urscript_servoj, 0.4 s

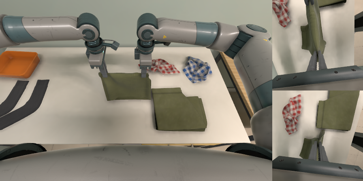R joints 77 22 -84 112 -101 96 -2, 517 -39 1004, 0 0 -100, -100 1 0, 7. L joints 86 39 -94 119 83 -86 -11, 518 163 1005, 0 0 -100, -100 0 0, 8. Torso joints 810. Base. Head 0 60. Camera 123 1 1518, 50 0 -87, 0 -100 0
servoj([1.3451, 0.3909, -1.4586, 1.9508, -1.7597, 1.6737, -0.0264]) # right
rq_move(241) # right
servoj([1.4931, 0.6858, -1.6448, 2.0709, 1.4531, -1.4937, -0.1835]) # left
rq_move(240) # left
set_torso([0.810])
set_base([0.000, 0.000, 0.0000])
set_head([-0.0007, 1.0458])

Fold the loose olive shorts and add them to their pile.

servoj([1.4421, 0.4115, -1.4025, 1.9619, -1.6776, 1.7229, -0.0422]) # right
rq_move(247) # right
servoj([1.5970, 0.6626, -1.5983, 2.0572, 1.5526, -1.5469, -0.1791]) # left
rq_move(246) # left
set_base([0.000, 0.000, -0.0004])
